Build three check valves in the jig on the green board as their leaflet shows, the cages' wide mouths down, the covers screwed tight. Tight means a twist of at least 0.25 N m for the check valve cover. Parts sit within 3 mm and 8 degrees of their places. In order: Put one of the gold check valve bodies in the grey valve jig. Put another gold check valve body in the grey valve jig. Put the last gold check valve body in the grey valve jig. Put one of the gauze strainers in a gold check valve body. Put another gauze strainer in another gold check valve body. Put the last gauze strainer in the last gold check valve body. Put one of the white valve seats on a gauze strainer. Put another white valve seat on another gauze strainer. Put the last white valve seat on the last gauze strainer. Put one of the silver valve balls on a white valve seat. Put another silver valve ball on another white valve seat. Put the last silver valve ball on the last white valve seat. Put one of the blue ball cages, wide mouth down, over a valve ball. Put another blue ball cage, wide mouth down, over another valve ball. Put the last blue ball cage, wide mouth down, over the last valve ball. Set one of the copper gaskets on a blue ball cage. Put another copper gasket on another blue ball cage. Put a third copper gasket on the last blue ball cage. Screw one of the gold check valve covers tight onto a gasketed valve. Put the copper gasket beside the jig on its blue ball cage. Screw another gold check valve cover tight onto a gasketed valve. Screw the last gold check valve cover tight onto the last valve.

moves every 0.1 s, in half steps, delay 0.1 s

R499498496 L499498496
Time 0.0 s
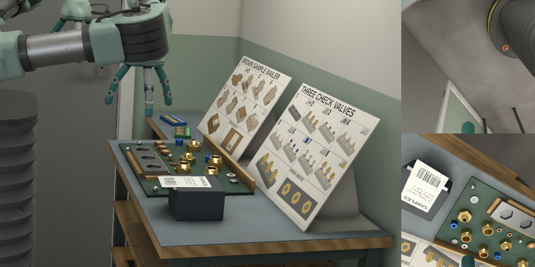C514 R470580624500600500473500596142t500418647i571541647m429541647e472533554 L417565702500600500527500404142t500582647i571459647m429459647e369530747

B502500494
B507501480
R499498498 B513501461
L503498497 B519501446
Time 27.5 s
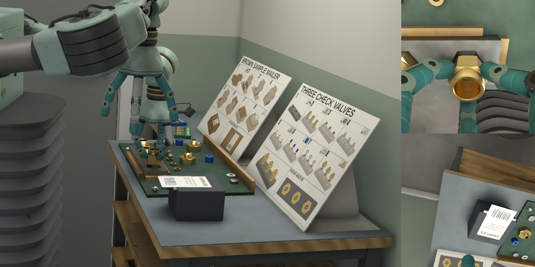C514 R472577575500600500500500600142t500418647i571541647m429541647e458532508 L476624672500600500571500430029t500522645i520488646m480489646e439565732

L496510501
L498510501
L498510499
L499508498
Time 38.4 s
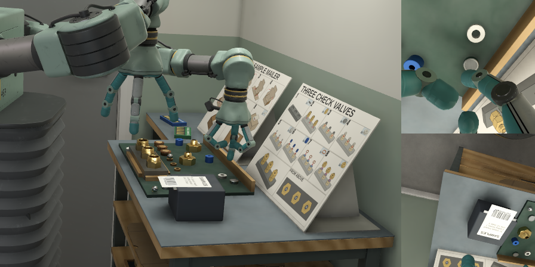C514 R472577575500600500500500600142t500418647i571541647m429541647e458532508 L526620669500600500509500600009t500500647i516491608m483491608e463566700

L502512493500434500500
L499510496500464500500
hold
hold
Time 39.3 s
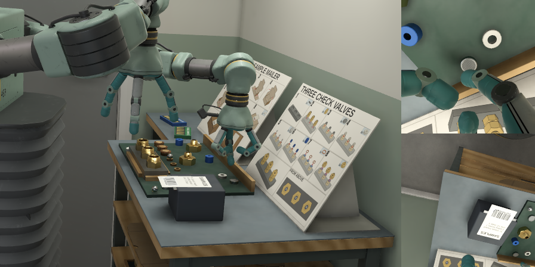C514 R472577575500600500500500600142t500418647i571541647m429541647e458532508 L527623668500600500473500596009t500500647i516491608m483491608e463567699

L526530532
L523544529
L516550518
L507548510
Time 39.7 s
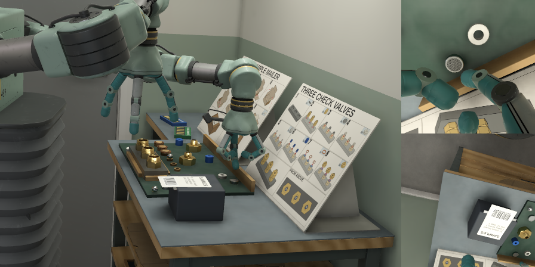C514 R472577575500600500500500600142t500418647i571541647m429541647e458532508 L531629673499600500473500596009t500500647i516491608m483491608e464569695

L503536503
L502526501
L502514491
L498506480
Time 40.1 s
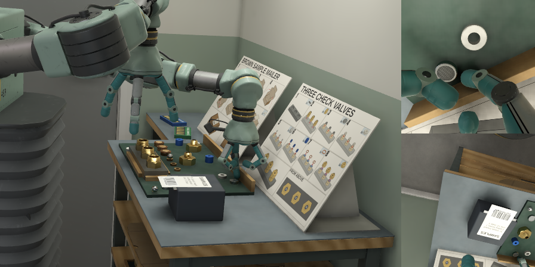C514 R472577575500600500500500600142t500418647i571541647m429541647e458532508 L532634673500600500473500596009t500500647i516491608m483491608e464571693

L490500472
L481498468t500500499
L476498474
L478496479
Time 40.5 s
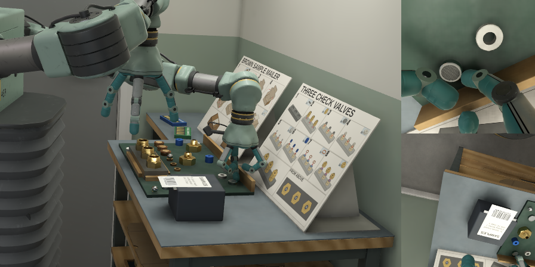C514 R472577575500600500500500600142t500418647i571541647m429541647e458532508 L531635669500600500473500596009t500500646i516491608m483491608e464572694

L484490488
L490484494
L495470497
L496456499
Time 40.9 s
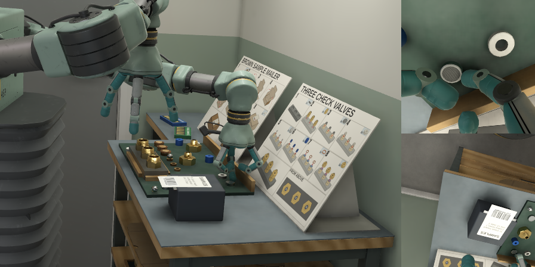C514 R472577575500600500500500600142t500418647i571541647m429541647e458532508 L529633667500600500473500596009t500500646i516491608m483491608e464572695

L498436499
L496426501
L496430499
L496444499
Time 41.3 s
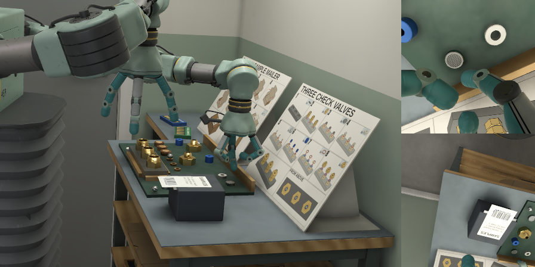C514 R472577575500600500500500600142t500418647i571541647m429541647e458532508 L529623667500600500473500596009t500500646i516491608m483491608e464566696

L498464499
hold
hold
hold
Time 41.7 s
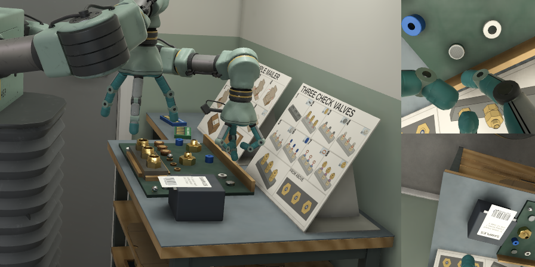C514 R472577575500600500500500600142t500418647i571541647m429541647e458532508 L529619667500600500473500596009t500500646i516491608m483491608e465564697

hold
L480496512
L464494527
L437492549
L417490565
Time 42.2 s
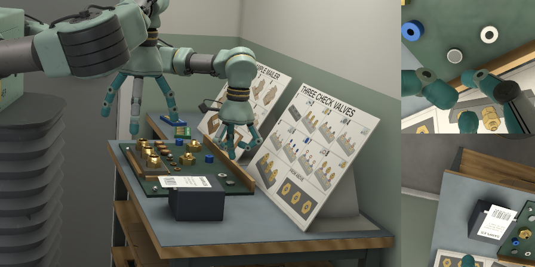C514 R472577575500600500500500600142t500418647i571541647m429541647e458532508 L525619670500600500473500596009t500500646i516491608m483491608e462564702

L400488578
L389488586
L384488589
L382488590
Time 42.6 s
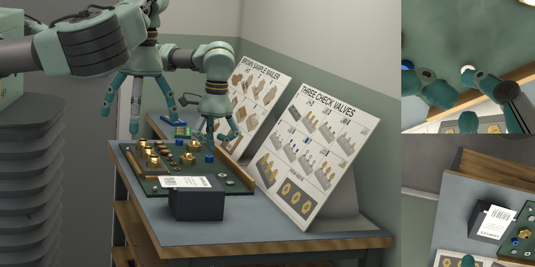C514 R472577575500600500500500600142t500418647i571541647m429541647e458532508 L510617683501600500473500596009t500500646i516491608m483491608e450565721

L382488590
L382490590
L382490590
L381494588
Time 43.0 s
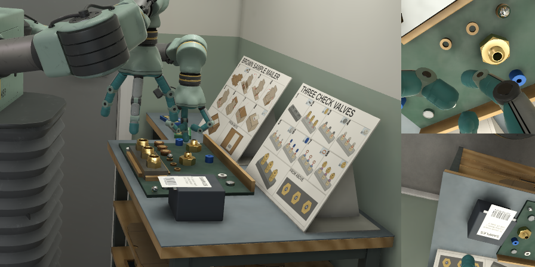C514 R472577575500600500500500600142t500418647i571541647m429541647e458532508 L491616697500600500473500596009t500500646i516491608m483491608e433564736

L382494590
L381496588
L382498590
L383500587
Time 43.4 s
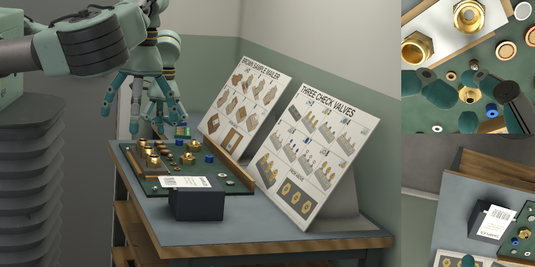C514 R472577576500600500500500600142t500418647i571541647m429541647e458532508 L473616711500600500473500596009t500500646i516491608m483491608e413561748

L391506583
L402512573
L426520554
L452524535
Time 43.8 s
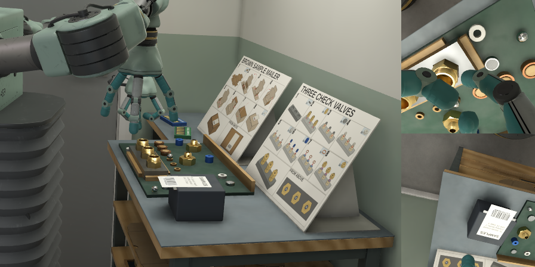C514 R472576576500600500500500600142t500418647i571541647m429541647e458532508 L458618723500600500473500596009t500500646i516491608m483491608e394556753

L475520515
hold
hold
hold
